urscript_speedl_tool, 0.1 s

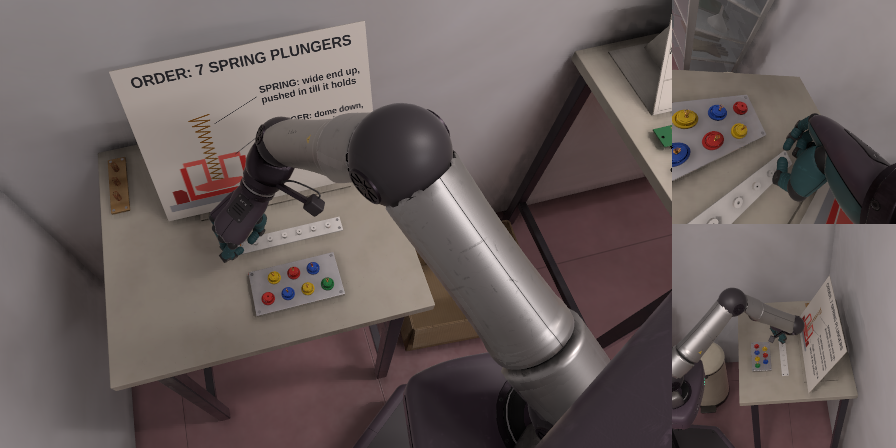R -183 868 413, -9 99 5, -69 -2 -73, 4, tips 18 33 106, 18 61 108, 7 43 74, -9 40 66, -21 39 59. Base. Camera 898, -2 88 47, 100 2 0

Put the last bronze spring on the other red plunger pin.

speedl(in_tool([-0.017, -0.003, 0.043, 0.03, -0.04, -0.02]), a=5)
rq_move(246)
set_thumb([0.000, 0.000, 0.000])
set_index([0.000, 0.000, 0.000])
set_middle([0.000, 0.000, 0.000])
set_ring([0.000, 0.000, 0.000])
set_little([0.000, 0.000, 0.000])
set_base([0.000, 0.000, 0.00])
